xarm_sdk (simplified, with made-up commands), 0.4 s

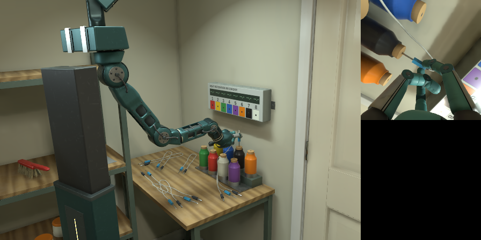R 693 -234 241, 96 -21 -19, 18 -4 98, 19, tips 0 29 106, 10 6 152, -10 6 152. Base. Camera -727 -948 755, 77 59 -25, 60 -80 -5
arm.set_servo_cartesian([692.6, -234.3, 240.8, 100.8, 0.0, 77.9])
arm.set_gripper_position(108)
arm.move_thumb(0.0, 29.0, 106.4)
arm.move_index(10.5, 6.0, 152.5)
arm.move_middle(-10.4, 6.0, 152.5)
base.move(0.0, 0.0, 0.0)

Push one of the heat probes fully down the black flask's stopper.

arm.set_servo_cartesian([692.5, -234.3, 237.9, 101.1, 0.0, 77.9])
arm.set_gripper_position(203)
arm.move_thumb(0.0, 29.1, 105.8)
arm.move_index(21.7, 12.2, 150.8)
arm.move_middle(-21.6, 12.1, 150.8)
